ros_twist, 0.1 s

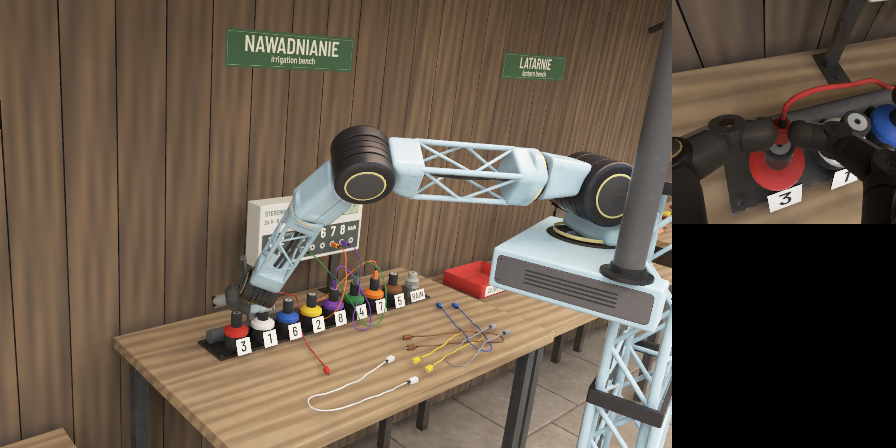R 894 157 151, 71 -50 -50, -56 -83 4, 7, tips 0 -17 157, 30 96 176, 0 13 159, -30 95 176. Camera -219 1374 868, 53 -80 -28, -82 -57 8

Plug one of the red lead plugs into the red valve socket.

twist: {linear: {x: 0.000, y: 0.001, z: -0.022}, angular: {x: 0.00, y: 0.00, z: 0.00}}
gripper: {position: 0.000}
thumb: {thumb_x: 0.000, thumb_y: 0.000, thumb_z: 0.000}
index: {index_x: 0.000, index_y: 0.000, index_z: 0.000}
middle: {middle_x: 0.000, middle_y: 0.000, middle_z: 0.000}
ring: {ring_x: 0.000, ring_y: 0.000, ring_z: 0.000}
